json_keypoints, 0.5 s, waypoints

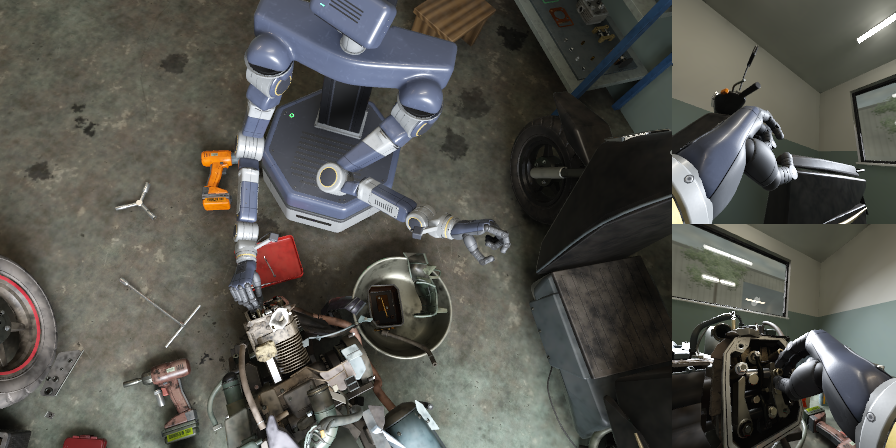R 657 -77 341, 70 57 -43, 63 -21 75, 8, tips 15 33 124, 23 59 125, 6 53 126, -10 40 66, -21 39 59. L 453 484 677, 66 75 4, 41 -31 -86, 12, tips 18 -28 106, 17 -66 108, 6 -43 74, -10 -40 66, -22 -39 60. Base. Camera 881 62 1641, -38 1 -92, -24 97 11
{"right": {"points": [573.7, -146.1, 392.7, 648.7, -74.2, 331.1, 666.2, -80.1, 351.8], "thumb": [14.9, 33.4, 124.4], "index": [23.4, 58.7, 125.1], "middle": [6.2, 53.5, 125.8], "ring": [-9.7, 40.1, 65.7], "little": [-21.1, 39.4, 59.3]}, "left": {"points": [373.9, 393.4, 672.8, 459.5, 478.4, 663.2, 446.5, 488.6, 690.9], "thumb": [17.9, -27.5, 106.1], "index": [17.5, -66.5, 107.6], "middle": [6.4, -43.0, 73.6], "ring": [-10.0, -40.2, 65.8], "little": [-21.5, -38.9, 59.6]}, "base": [0.0, 0.0, 0.000]}

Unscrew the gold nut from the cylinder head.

{"right": {"points": [573.6, -145.0, 392.1, 650.9, -73.8, 333.2, 663.5, -78.0, 348.2], "thumb": [16.6, 51.3, 118.8], "index": [21.5, 48.2, 122.0], "middle": [6.0, 46.6, 121.4], "ring": [-9.6, 40.1, 60.5], "little": [-20.3, 40.0, 55.3]}, "left": {"points": [373.9, 393.5, 672.7, 459.7, 478.4, 662.9, 446.4, 488.7, 691.1], "thumb": [17.8, -27.5, 106.0], "index": [17.4, -66.6, 107.6], "middle": [6.4, -43.9, 73.0], "ring": [-10.0, -40.1, 65.8], "little": [-21.6, -39.0, 60.0]}}
